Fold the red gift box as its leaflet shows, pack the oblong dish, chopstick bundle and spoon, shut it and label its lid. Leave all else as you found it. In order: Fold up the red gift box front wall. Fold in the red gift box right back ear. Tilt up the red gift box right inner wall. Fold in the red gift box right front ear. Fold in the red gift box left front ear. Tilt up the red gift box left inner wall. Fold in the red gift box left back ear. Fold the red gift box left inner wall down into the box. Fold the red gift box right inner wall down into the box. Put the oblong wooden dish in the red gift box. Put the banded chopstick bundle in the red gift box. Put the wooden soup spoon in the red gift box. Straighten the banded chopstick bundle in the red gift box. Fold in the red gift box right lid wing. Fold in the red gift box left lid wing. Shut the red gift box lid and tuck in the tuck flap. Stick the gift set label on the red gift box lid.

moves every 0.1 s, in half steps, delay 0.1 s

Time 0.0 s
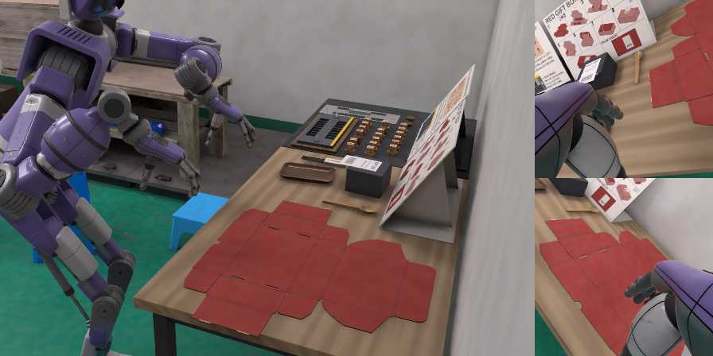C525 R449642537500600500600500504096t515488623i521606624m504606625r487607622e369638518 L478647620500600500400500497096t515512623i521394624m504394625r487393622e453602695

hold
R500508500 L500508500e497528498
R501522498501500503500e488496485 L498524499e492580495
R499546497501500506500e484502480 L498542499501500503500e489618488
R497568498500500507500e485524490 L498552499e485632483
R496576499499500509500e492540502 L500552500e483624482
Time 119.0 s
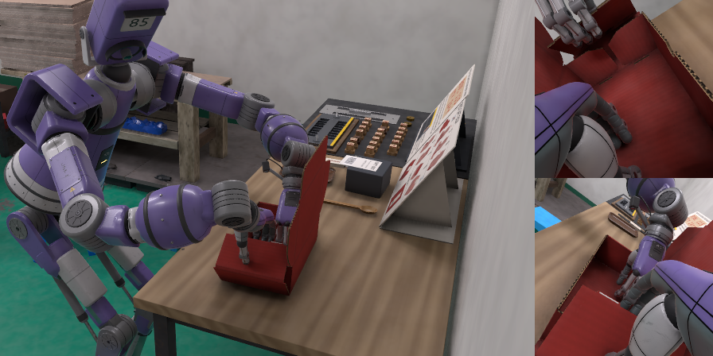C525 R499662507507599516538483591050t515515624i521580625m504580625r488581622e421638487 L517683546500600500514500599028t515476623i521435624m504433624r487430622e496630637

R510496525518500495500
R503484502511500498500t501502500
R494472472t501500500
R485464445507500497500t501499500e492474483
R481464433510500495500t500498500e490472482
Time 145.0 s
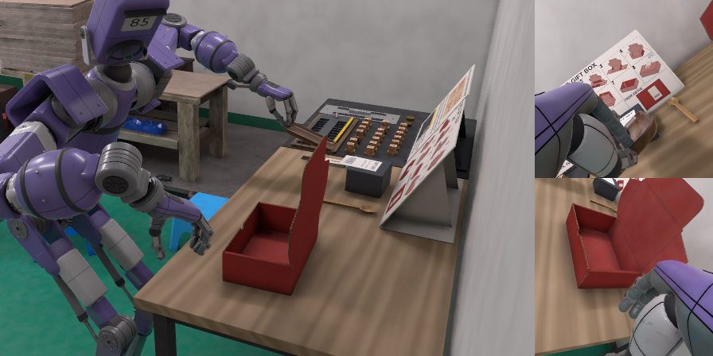C525 R464644477500600500584500554051t515514624i521580625m504580625r487581622e377618473 L519643656533593482418537543000t518460623i521445626m504448625r488453621e424587716

L505474489497528498500
L503480485498530499500
L505482484498530499500
L508484477498534499500t496476488m501510494r500501500
L510486473498534499500
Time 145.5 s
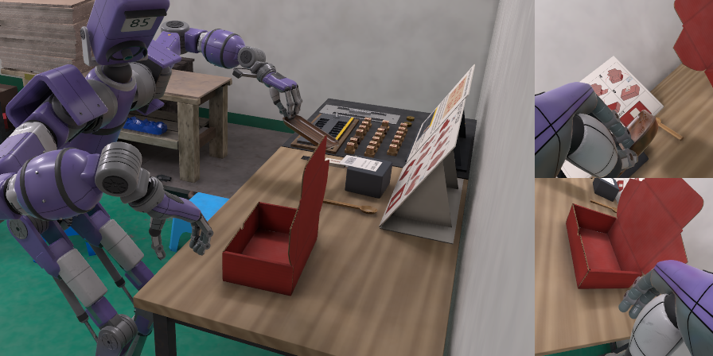C525 R464644477500600500584500554051t515514624i521580625m504580625r487581622e377618473 L521636653528592473432539562000t517460623i521446626m504448625r488453620e427596717

L512488467498536499500
L512488463498538499500
L512490455498536499500
L513490451498536499500
L513490447498538499500
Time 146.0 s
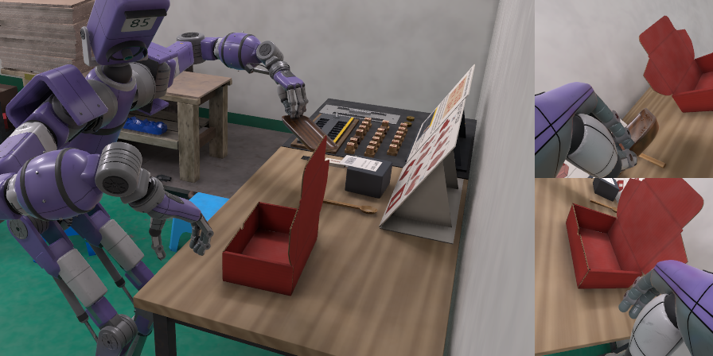C525 R464644477500600500584500554051t515514624i521580625m504580625r487581622e377618473 L523633643518592464456540580000t517460623i521446625m504448625r488453621e441604716

L515490443498538499500
L514490438498536499500t495476489r500502499
L513492437498534499500
L509494434498532499500
L509494432498532499500
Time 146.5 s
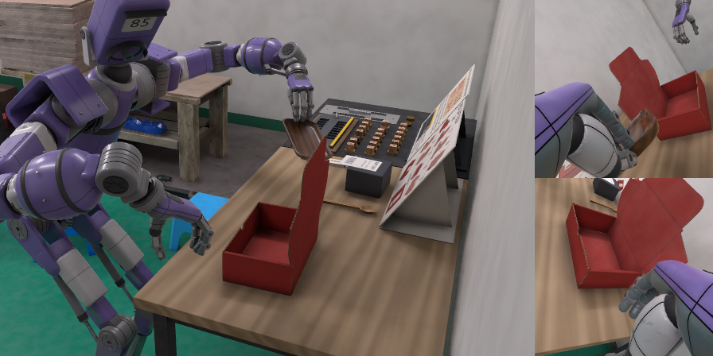C525 R464644477500600500584500554051t515514624i521580625m504580625r487581622e377618473 L526630628506591459486541590000t516461623i521446625m504448625r487453621e461608707

L507496431498528499500
L504496428498526499500
L500498431498522499500
L498498430500520500500
L494500425501518498500e543500449
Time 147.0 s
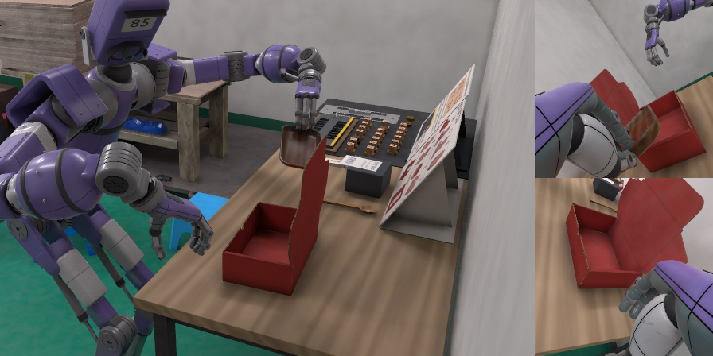C525 R464644477500600500584500554051t515514624i521580625m504580625r487581622e377618473 L527629611496591458508542590000t516461623i521447625m504448625r487453621e478612694

L489504414500516500500e543496445
L486508405498514499500
L483512401498512499500
L480516399500510500500t495475488m501511493r500501500
L479520400500508500500e530508436
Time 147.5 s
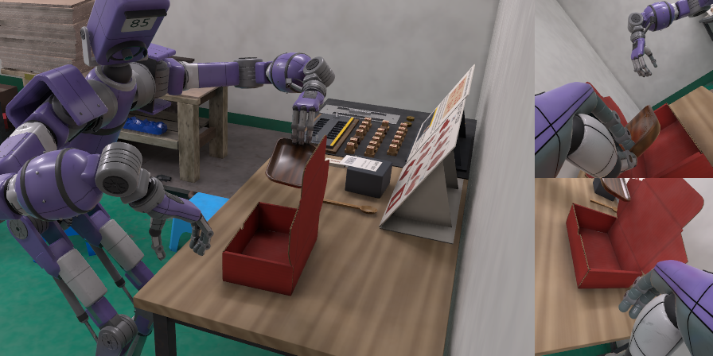C525 R464644477500600500584500554051t515514624i521580625m504580625r487581622e377619473 L524631585490591459523542588000t516461623i521447625m504448625r487453621e489613678

L476528405e524510441
L476536413r501500500e518512450
L474552419e514520452
L478556428498500499500e512526453
L486542452t497475489r500503499e506520468
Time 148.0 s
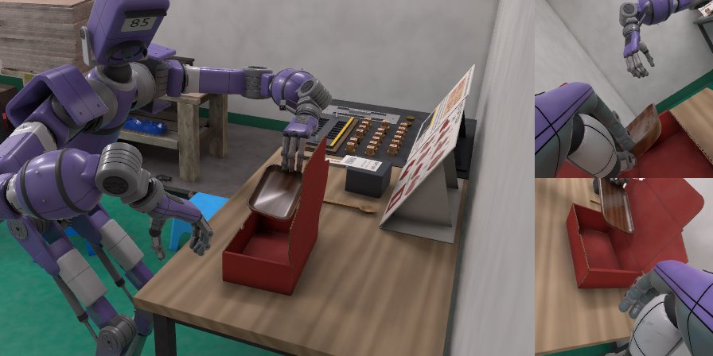C525 R464644477500600500584500554051t515514624i521580625m504580625r487581622e377618473 L517640561488591460527542587000t514461623i521448625m504447625r488452622e496616662

L494520480
hold
Lt499474488i498519490r500499500
Lt505476489i498516491r500499500
Lt511478491i498514492m500512492
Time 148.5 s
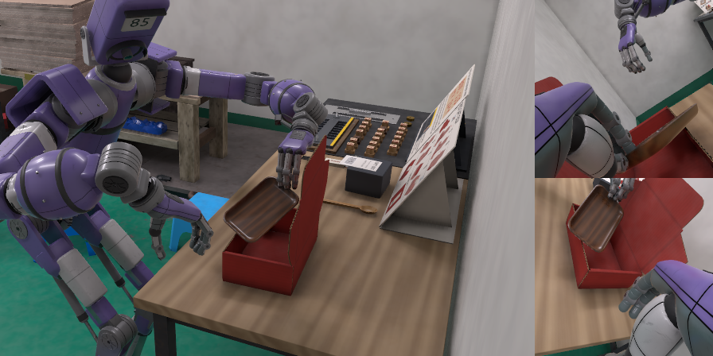C525 R464644477500600500584500554051t515514624i521580625m504580625r487581622e377618473 L515645554488591460527542587000t506460622i521451624m505448625r488454621e496618658

L499502502500498500500t513479492r501503499
L498502499502486501500t515478492i497512494m502514492
L498502499502474501500t516478491i497513493
L497500498500468500500t517478491i497514493r500499500
L497502498500464500500
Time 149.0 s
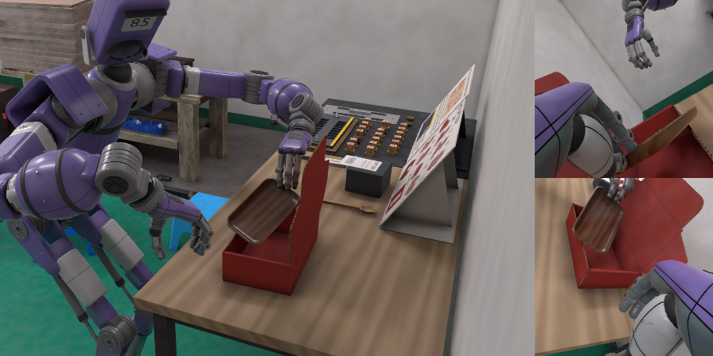C525 R464644477500600500584500554051t515514624i521580625m504580625r487581622e377618473 L516646554492591459518542589000t505458622i523452624m504447625r488455620e496617661

L497502498500462500500
L495504497500462500500t518478491i499515492m501515490r500501499e496444521
L495502497498466499500
L496502495498474499500
L497506493500482500500t520478490
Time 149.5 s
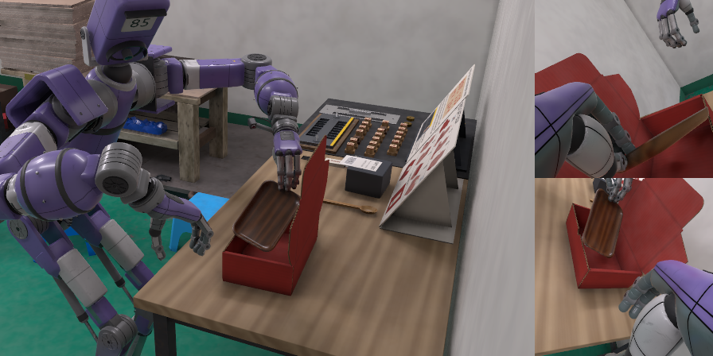C525 R464644477500600500584500554051t515514624i521580625m504580625r487581622e377619473 L515646553506591458488542590000t505458622i520452624m504447625r488455620e494606667

L498516492502490501500e503502492
L498540489t509476488i500511495m500507497r500498500e505516484
L497558486504500501500
L496564488508502503500i500509495
L498558492512502503500i500510495m501510495
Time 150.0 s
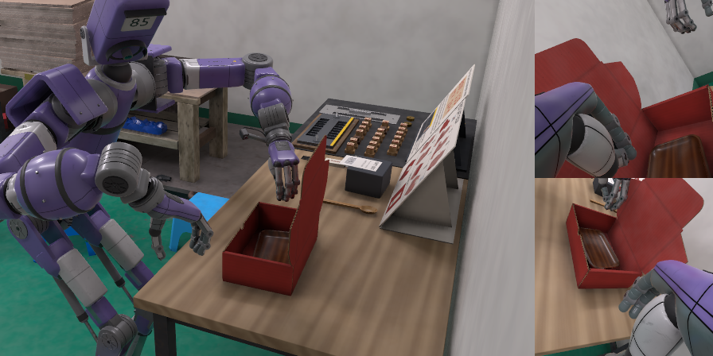C525 R464644477500600500584500554051t515514624i521580625m504580625r487581622e377618473 L514654551509591460480541589000t510454621i519456622m504447625r488454619e495608664

L500556493517506504500
L502554494524508504500
L504550498527510503500t507482492i500507496m500509496r500499501
L502542501524510504500t506490496i501502499m500506498r500498501e508486458
L501524503t504499500i501497502m500504499r499497501
